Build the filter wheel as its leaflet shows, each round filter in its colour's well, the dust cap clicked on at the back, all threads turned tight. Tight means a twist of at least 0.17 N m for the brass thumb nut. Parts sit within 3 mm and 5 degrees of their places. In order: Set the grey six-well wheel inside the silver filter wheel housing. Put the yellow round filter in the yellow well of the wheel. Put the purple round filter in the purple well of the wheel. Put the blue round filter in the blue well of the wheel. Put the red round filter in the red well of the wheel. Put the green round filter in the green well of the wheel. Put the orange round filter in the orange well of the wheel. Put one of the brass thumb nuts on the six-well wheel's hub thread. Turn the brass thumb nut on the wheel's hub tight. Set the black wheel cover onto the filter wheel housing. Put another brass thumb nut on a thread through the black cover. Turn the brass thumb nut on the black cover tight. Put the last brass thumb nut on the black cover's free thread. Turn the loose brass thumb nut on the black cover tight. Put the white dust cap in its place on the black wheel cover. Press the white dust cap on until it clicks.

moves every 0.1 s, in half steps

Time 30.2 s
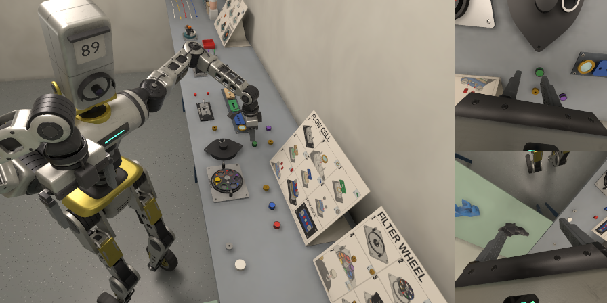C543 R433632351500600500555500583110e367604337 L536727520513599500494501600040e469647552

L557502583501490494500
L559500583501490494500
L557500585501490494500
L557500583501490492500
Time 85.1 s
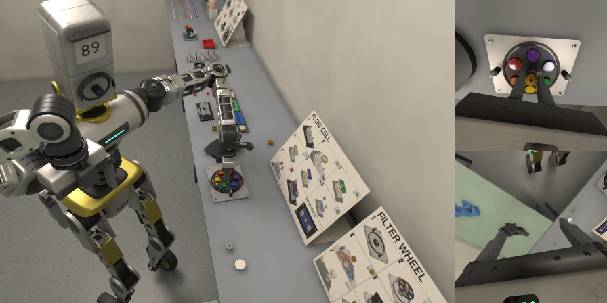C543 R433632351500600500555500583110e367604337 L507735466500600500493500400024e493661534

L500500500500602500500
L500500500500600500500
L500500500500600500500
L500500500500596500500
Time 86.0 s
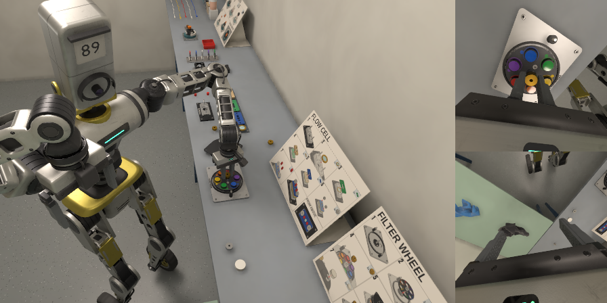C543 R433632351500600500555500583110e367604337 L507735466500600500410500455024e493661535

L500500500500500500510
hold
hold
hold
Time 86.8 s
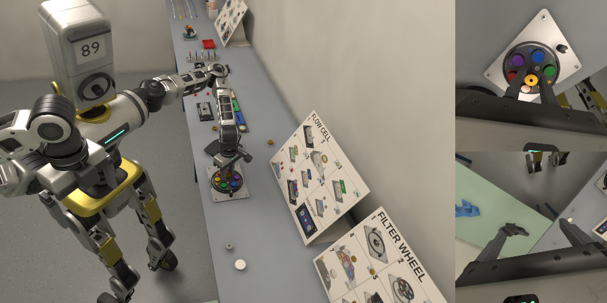C543 R433632351500600500555500583110e367604337 L507735466500600500438500421034e493661534

L500500498500390500500
L498500500500390500500
L500500500500390500500
L500500502500390500500
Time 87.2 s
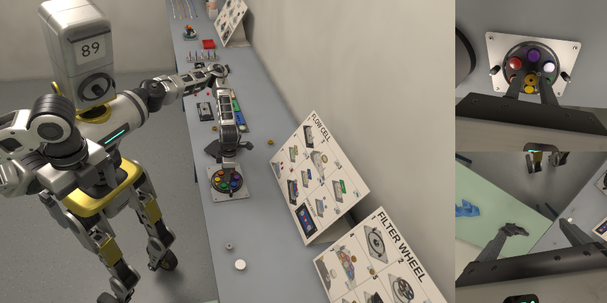C543 R433632351500600500555500583110e367604337 L507735466500600500517500402034e493661535

L502500500500392500500
L500500500500392500500
L500500500500390500500
L500500500500390500500e502494498
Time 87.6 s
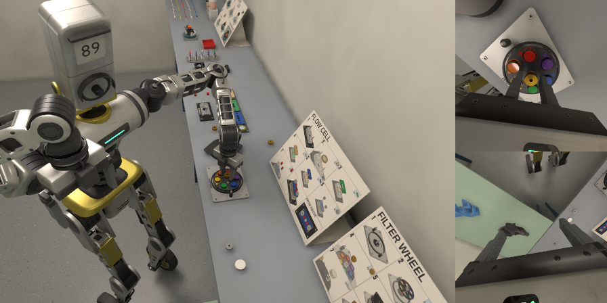C543 R433632351500600500555500583110e367604337 L507735466500600500584500446034e493662535

L500500500500390500500
L500500500500390500500
L498502500500392500500
L500500500500392500500
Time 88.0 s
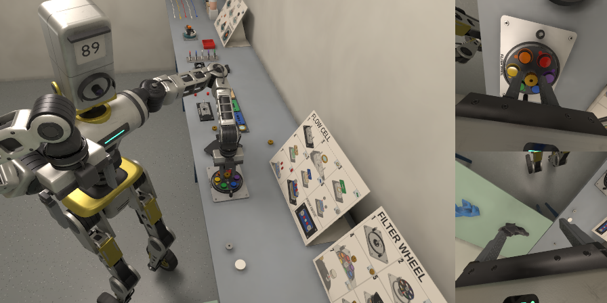C543 R433632351500600500555500583110e367604337 L507735466500600500596500526034e493661535

L500500500500390502500
L502500500500390500500
L500500500502390500500
L500500500500390500500
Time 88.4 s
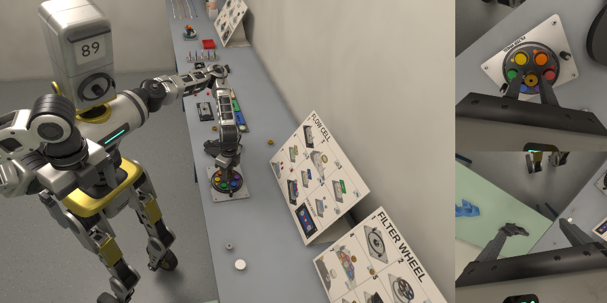C543 R433632351500600500555500583110e367604337 L507735466500600500545500589034e493662535

L500500500500392500500
L500500500500392500500
L500500500500390500500
L500500500500390500500e502494498
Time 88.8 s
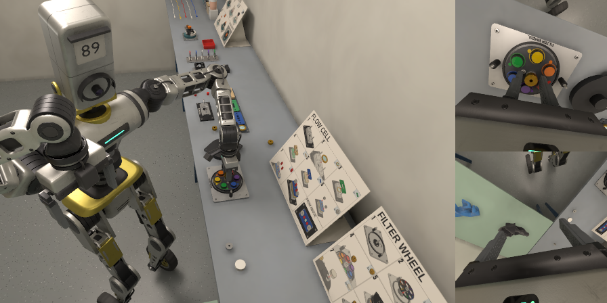C543 R433632351500600500555500583110e367604337 L507735466500600500464500593034e493663535

L500500500500390500500
L500500500500390500500
L500500500500398500500
L500500500500438500500
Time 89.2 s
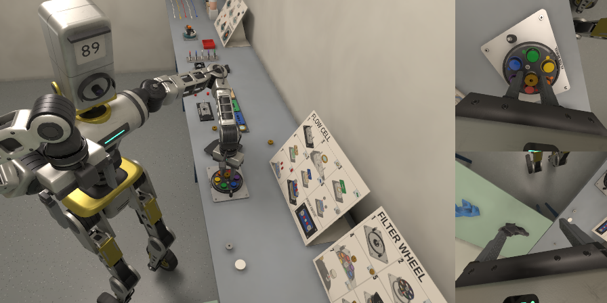C543 R433632351500600500555500583110e367604337 L507735466500600500410500543034e493662535

L500500500500478500500
hold
L500500500500500500466
hold
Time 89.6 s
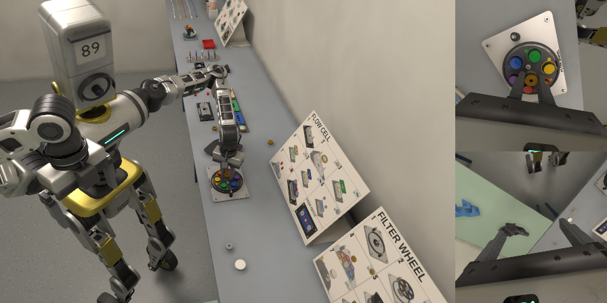C543 R433632351500600500555500583110e367604337 L507735466500600500408500539024e493662535

hold
hold
L500500500500508500500
L500500500500544500500
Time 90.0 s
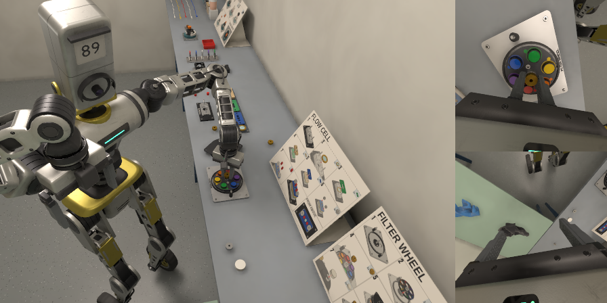C543 R433632351500600500555500583110e367604337 L507735466500600500411500545023e493662535

L500500500500582500500
L500500500500598500500
L500500500500602500500
L500500500500602500500
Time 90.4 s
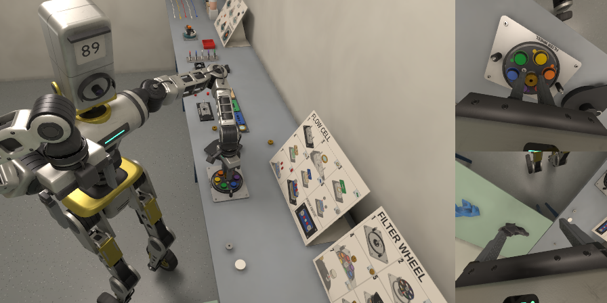C543 R433632351500600500555500583110e367604337 L507735466500600500464500593023e493663535

L500500500500602500500
L500500500500602500500
L500500500500602500500
L500500500500602500500e502494498
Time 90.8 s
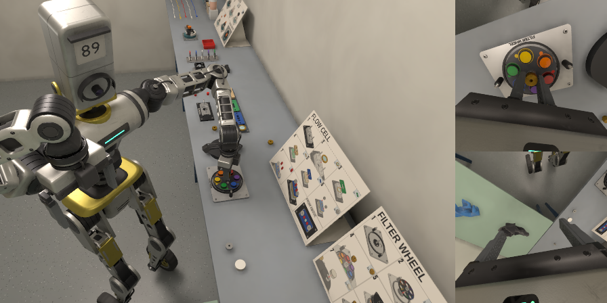C543 R433632351500600500555500583110e367604337 L507735466500600500540500592023e493663535

L500500500500600500500
L500500500500600500500
L500500500500602500500
L500500500500602502500
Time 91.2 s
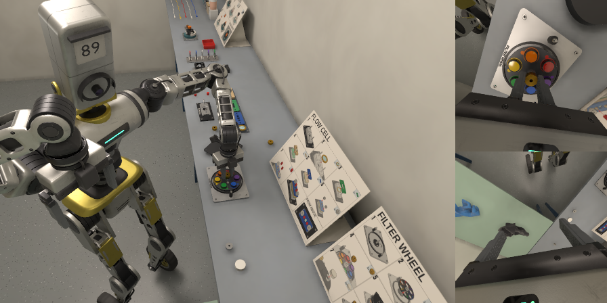C543 R433632351500600500555500583110e367604337 L507735466500600500593500538023e493662535

L500500500500602502500
L500500500500602500500
L500500500500602500500
L500500500500602502500
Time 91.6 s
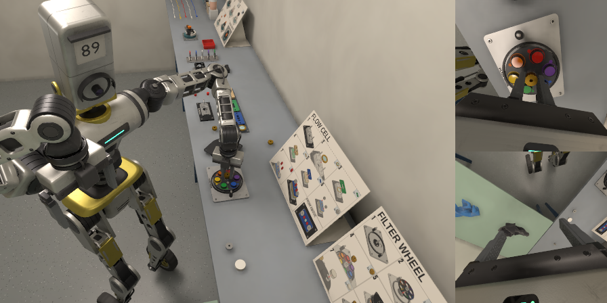C543 R433632351500600500555500583110e367604337 L507735466500600500593500462023e493662535

L500500500500602502500e502494500
L500500500500602500500
L500500500500602500500
L500500500500602502500
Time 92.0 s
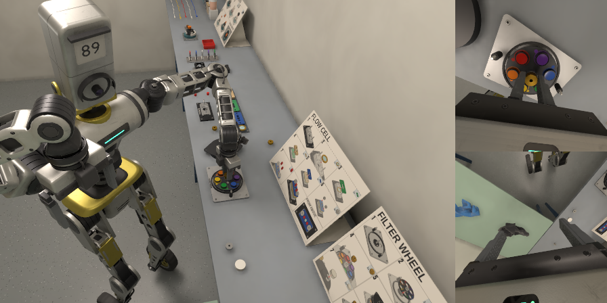C543 R433632351500600500555500583110e367604337 L507735466500600500539500408023e493661535

L500500500500600500500
L500500500500600500500
L500500500500602500500
L500500500500602500500
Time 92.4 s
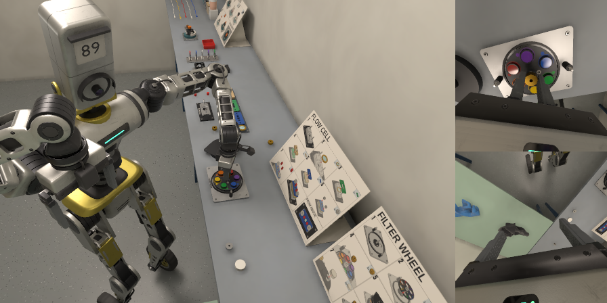C543 R433632351500600500555500583110e367604337 L507735466500600500464500407023e493662534

L500500500500602500500
L500500500500602500500e502494498
L500500500500594502500
L500500500500558502500
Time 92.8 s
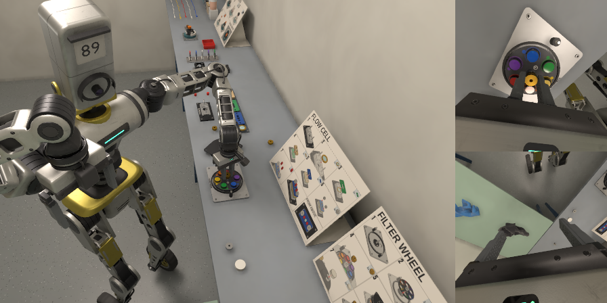C543 R433632351500600500555500583110e367604337 L507735466500600500412500452023e493661534

L500500500500522500500
hold
hold
L500500500500498500510
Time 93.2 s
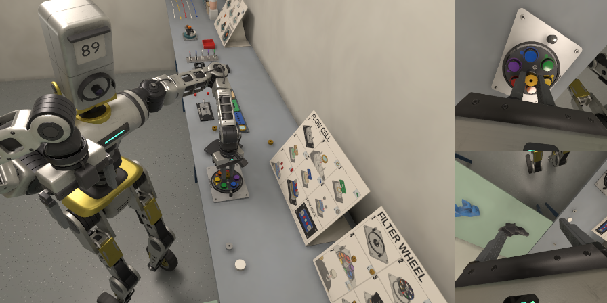C543 R433632351500600500555500583110e367604337 L507735466500600500410500456023e493661534

hold
hold
hold
L500500500500494500500
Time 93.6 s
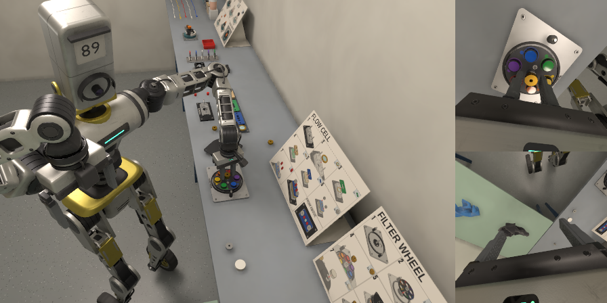C543 R433632351500600500555500583110e367604337 L507735466500600500411500455033e493661534

L500500500500458500500
L500500500500418500500
L500500500500402500500
L500500500500398500500
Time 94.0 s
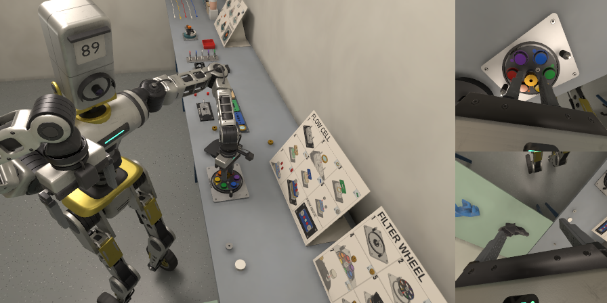C543 R433632351500600500555500583110e367604337 L507735466500600500452500412033e493661534

L500500500500398500500
L500500500500398500500
L500500500500398500500
L500500500500398500500e502494498
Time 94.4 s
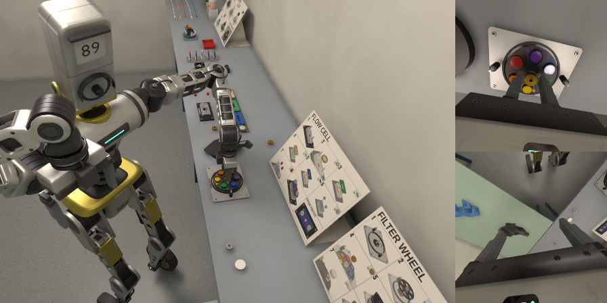C543 R433632351500600500555500583110e367604337 L507735466500600500527500404033e493662535

L500500500500400500500
L500498500500400500500
L500500500502398500500
L500500500502398500500
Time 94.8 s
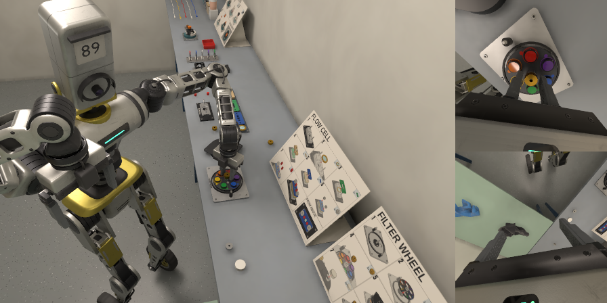C543 R433632351500600500555500583110e367604337 L507735466500600500587500450033e493661535

L500500500500398500500
L500500500500398500500
L500502500500398500500
L500500500500398500500
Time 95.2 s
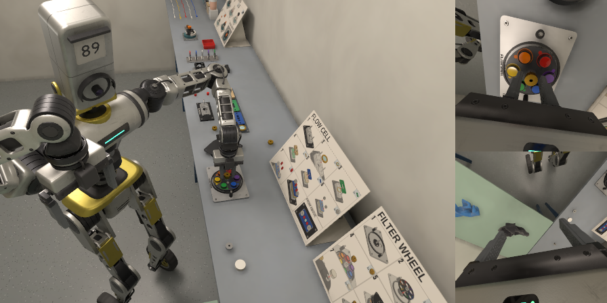C543 R433632351500600500555500583110e367604337 L507735466500600500597500525033e493662535

L500500500500398500500
L500500500500398500500
L500500500500400500500
L500500500500400500500e502494498
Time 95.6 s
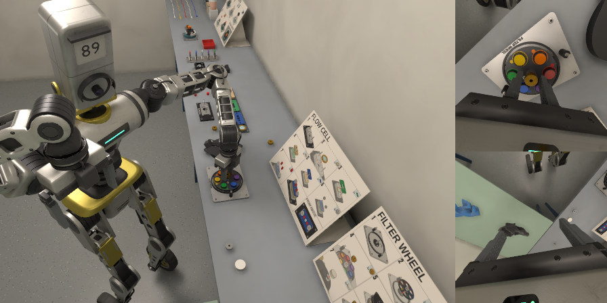C543 R433632351500600500555500583110e367604337 L507736466500600500552500585033e493663535

L500500500500398500500
L500500500500398500500
L500500500500398500500
L500500500500398500500
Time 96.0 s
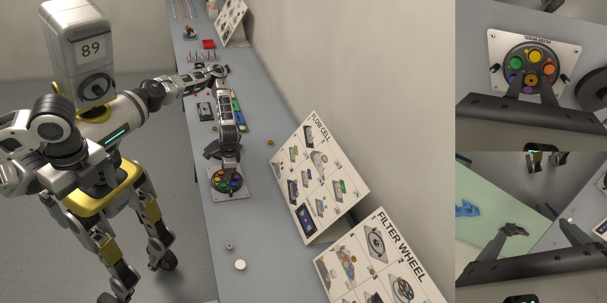C543 R433632351500600500555500583110e367604337 L507735466500600500477500597033e493662535

L500500500500398500500
L500500500500398500500
L500500500500398500500
L500500500500406500500
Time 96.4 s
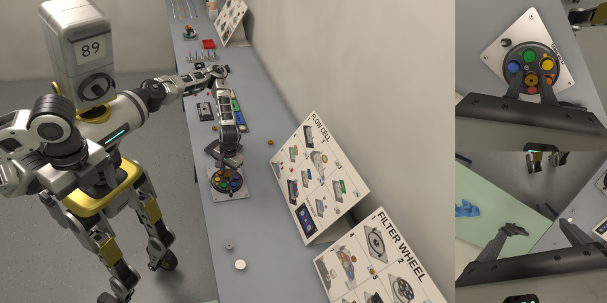C543 R433632351500600500555500583110e367604337 L507735466500600500416500554033e493663535

L500500500500442500500
L500500500500480500500
hold
L500500500500500500467
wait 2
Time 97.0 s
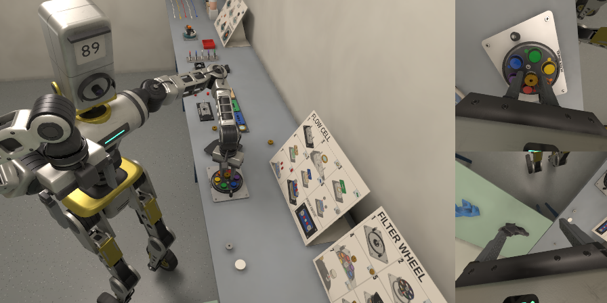C543 R433632351500600500555500583110e367604337 L507735466500600500408500538033e493663535

hold
hold
hold
hold
hold
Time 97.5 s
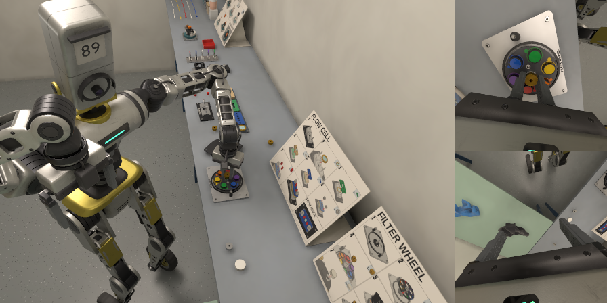C543 R433632351500600500555500583110e367604337 L507735466500600500408500538023e493663535

L500500500500508500500
L500500500500544500500
L500500500500582500500
L500500500500598500500
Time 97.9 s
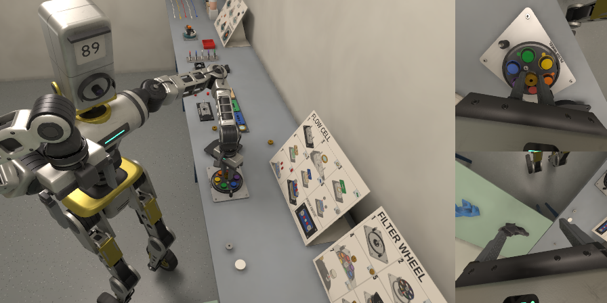C543 R433632351500600500555500583110e367604337 L507735466500600500431500573023e493663535

L500500500500600500500e502494498
L500500500500602500500
L500500500500602500500
L500500500500602500500
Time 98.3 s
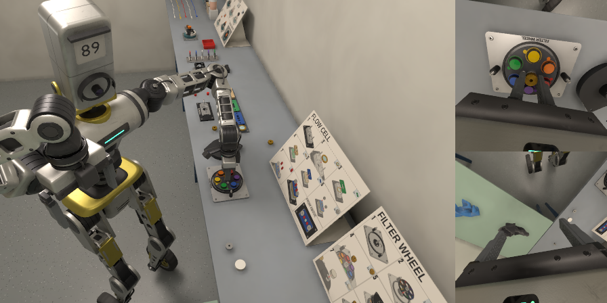C543 R433632351500600500555500583110e367604337 L507736466500600500502500600023e493662535

L500500500500602500500
L500500500500602500500
L500500500500602500500
L500500500500602500500
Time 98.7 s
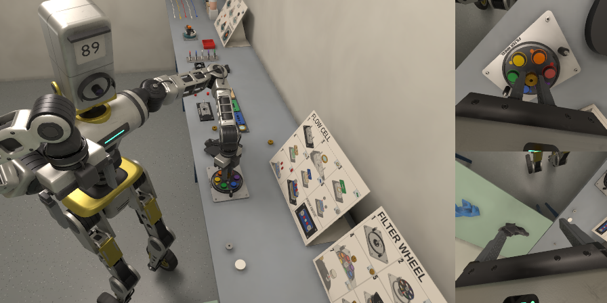C543 R433632351500600500555500583110e367604337 L507736466500600500571500570023e493662535

L500500500500600500500
L500500500500600500500
L500500500500602500500e502494498
L500500500500602500500
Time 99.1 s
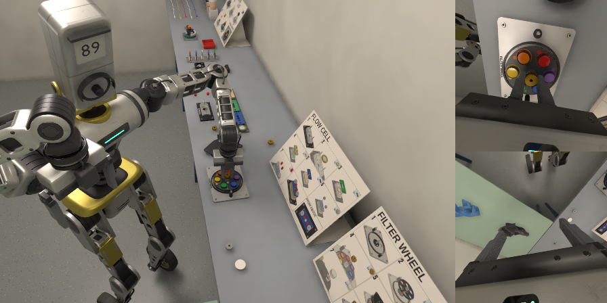C543 R433632351500600500555500583110e367604337 L507736466500600500600500501023e493662535

L500500500500602500500
L500500500500602500500
L500500500500602500500
L500500500500602500500
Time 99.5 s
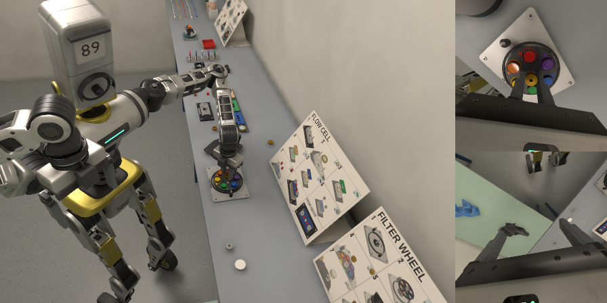C543 R433632351500600500555500583110e367604337 L507736466500600500572500430023e493662535

L500500500500602500500
L500500500500602500500
L500500500500602500500
L500500500500602500500e502494500
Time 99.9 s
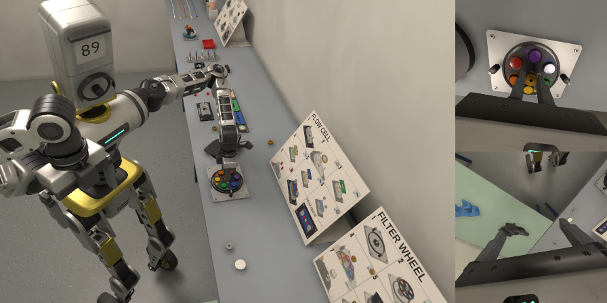C543 R433632351500600500555500583110e367604337 L507736466500600500502500400023e493662535

L500500500500602500500
L500500500500600500500
L500500500500600500500
L500500500500602500500
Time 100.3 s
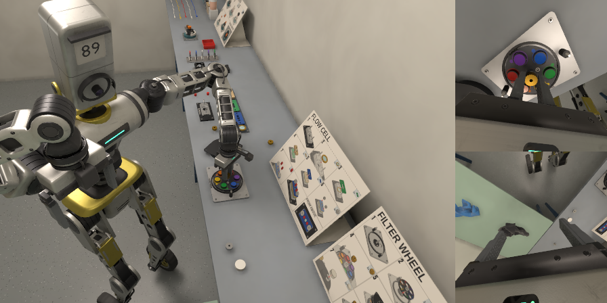C543 R433632351500600500555500583110e367604337 L507736466500600500432500426023e493661535

L500500500500596500500
L500500500500560500500
hold
hold
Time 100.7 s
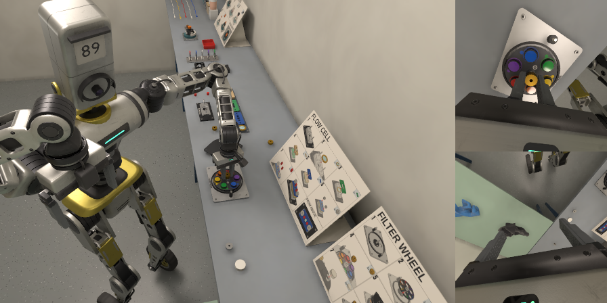C543 R433632351500600500555500583110e367604337 L507736466500600500411500455023e493661535

hold
L500500500500500500510
hold
hold
hold
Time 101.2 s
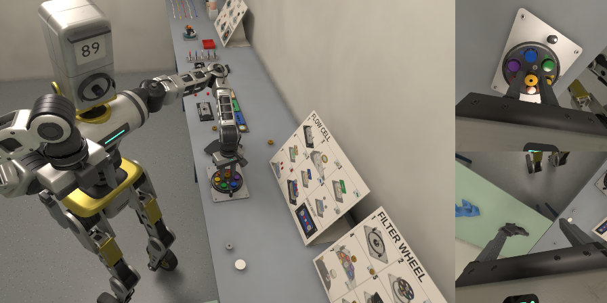C543 R433632351500600500555500583110e367604337 L507736466500600500410500455033e493661535

L500500500500474500500
L500500500500430500500
L500500500502402500500
L500500500502392500500e502498500
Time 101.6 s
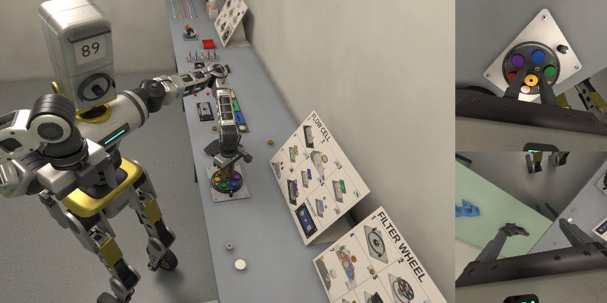C543 R433632351500600500555500583110e367604337 L507736466500600500439500421033e493662534

L500500500500390500500
L500500500500390500500
L500500500500390500500
L500500500500392500500
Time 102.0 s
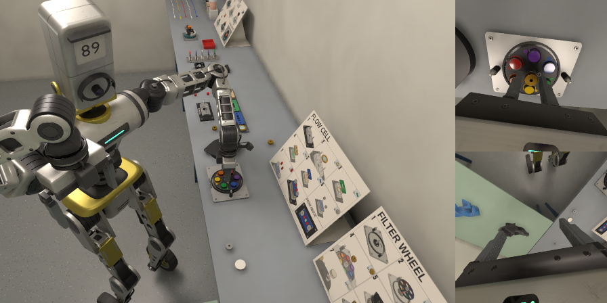C543 R433632351500600500555500583110e367604337 L507736466500600500518500402033e493662534

L500500500500392500500
L500500500500390500500
L500500500500390500500e502494498
L500500500502390500500
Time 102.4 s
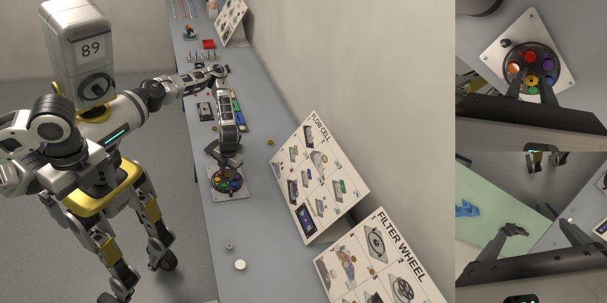C543 R433632351500600500555500583110e367604337 L507736466500600500585500447033e493661535

L500498498502390500500
L500500500500390500500
L500500500500392500500
L500500500500392500500
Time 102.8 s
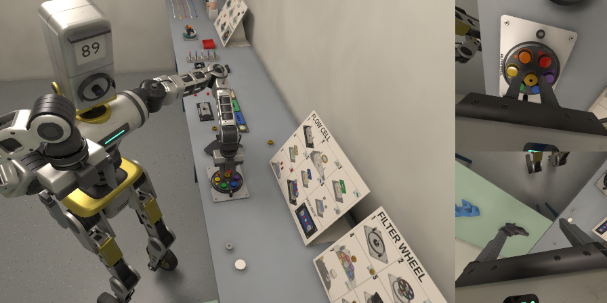C543 R433632351500600500555500583110e367604337 L507736466500600500596500527033e493662535

L500502500500390500500
L500500500500390500500
L500500500500390500500
L500500500500390500500
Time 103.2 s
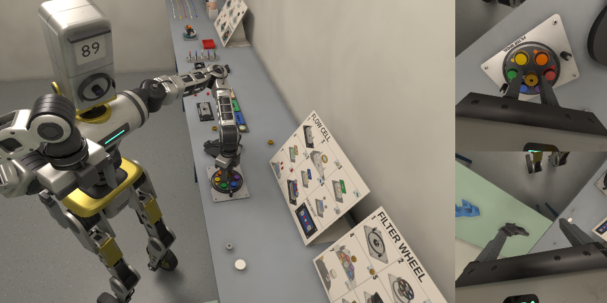C543 R433632351500600500555500583110e367604337 L507736466500600500545500589033e493662535

L500500502502392500500
L500500500502392500500e502498498
L500500500500390500500
L500500500500390498500
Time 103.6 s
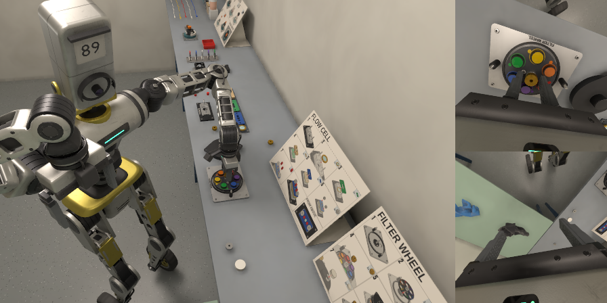C543 R433632351500600500555500583110e367604337 L507736466500600500464500593033e493662535

L500500500500390500500
L500500500500390500500
L500500500500416500500
L500500500500460500500
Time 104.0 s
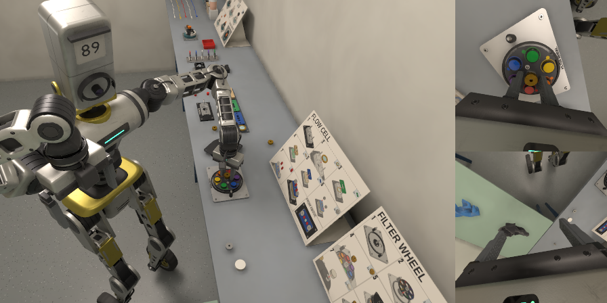C543 R433632351500600500555500583110e367604337 L507736466500600500410500543033e493663535

hold
hold
L500500500500500500467
hold
